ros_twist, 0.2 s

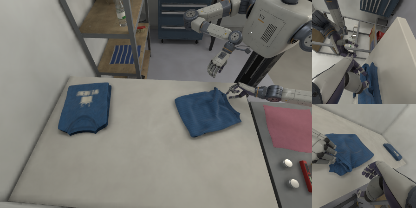R 395 2 897, 3 8 -100, 98 18 5, 47, tips 15 16 124, 21 78 126, 4 78 125, -12 78 121, -28 80 109. L 403 154 847, 65 -26 -71, 8 96 -27, 6, tips 15 -32 124, 15 -62 126, 6 -44 74, -10 -40 66, -21 -39 60. Base. Camera 1064 439 1641, -24 -48 -84, -88 48 -2

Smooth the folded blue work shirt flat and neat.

right_twist: {linear: {x: 0.000, y: 0.000, z: 0.000}, angular: {x: 0.00, y: 0.00, z: 0.00}}
right_gripper: {position: 0.047}
right_thumb: {thumb_x: 0.000, thumb_y: 0.000, thumb_z: 0.000}
right_index: {index_x: 0.000, index_y: 0.000, index_z: 0.000}
right_middle: {middle_x: 0.000, middle_y: 0.000, middle_z: 0.000}
right_ring: {ring_x: 0.000, ring_y: 0.000, ring_z: 0.000}
right_little: {little_x: 0.000, little_y: 0.000, little_z: 0.000}
left_twist: {linear: {x: 0.010, y: -0.010, z: -0.003}, angular: {x: -0.06, y: 0.02, z: -0.07}}
left_gripper: {position: 0.000}
left_thumb: {thumb_x: 0.000, thumb_y: -0.020, thumb_z: -0.002}
left_index: {index_x: 0.001, index_y: 0.022, index_z: 0.002}
left_middle: {middle_x: 0.000, middle_y: 0.000, middle_z: 0.000}
left_ring: {ring_x: 0.000, ring_y: 0.000, ring_z: 0.000}
left_little: {little_x: 0.000, little_y: 0.000, little_z: 0.000}
cmd_vel: {linear: {x: 0.000, y: 0.000}, angular: {z: 0.00}}
